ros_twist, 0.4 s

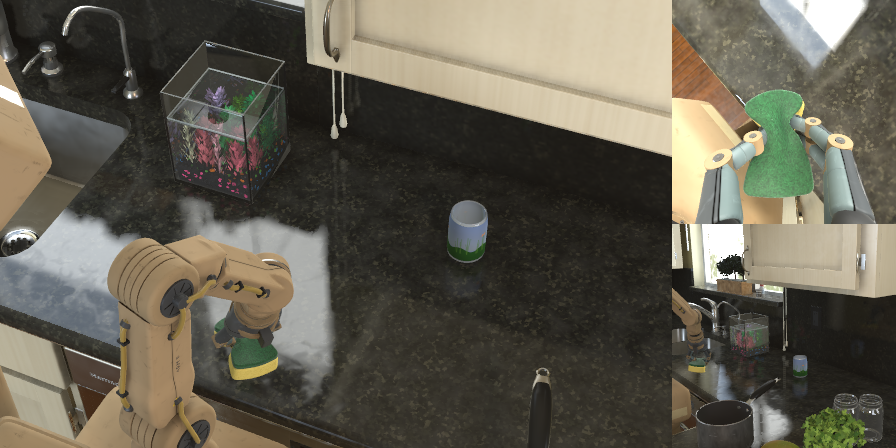R 289 26 1001, 26 34 -91, 79 -61 0, 15, tips 0 -18 120, 10 11 122, -10 12 122. Camera -557 -510 2223, 64 29 -71, 40 -91 -2

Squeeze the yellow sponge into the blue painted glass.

twist: {linear: {x: 0.001, y: 0.000, z: 0.069}, angular: {x: 0.00, y: 0.00, z: 0.00}}
gripper: {position: 0.000}
thumb: {thumb_x: 0.000, thumb_y: 0.000, thumb_z: 0.000}
index: {index_x: 0.000, index_y: 0.000, index_z: 0.000}
middle: {middle_x: 0.000, middle_y: 0.000, middle_z: 0.000}
